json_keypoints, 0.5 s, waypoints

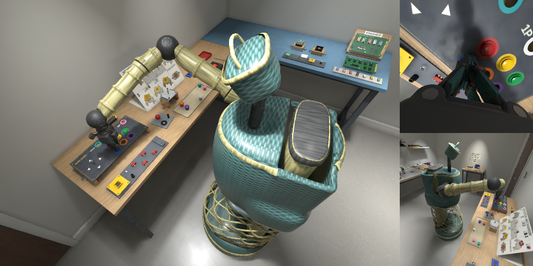R 733 127 79, 0 0 -100, 33 -94 0, 0. Base. Camera 28 513 980, 27 -55 -79, -93 -37 -5
{"arm": {"points": [733.7, 127.3, 199.2, 729.9, 136.9, 79.3, 736.5, 118.0, 79.2]}, "base": [0.0, 0.0, 0.000]}

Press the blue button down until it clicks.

{"arm": {"points": [733.7, 127.1, 177.8, 729.9, 136.5, 57.8, 736.5, 117.7, 57.8]}}
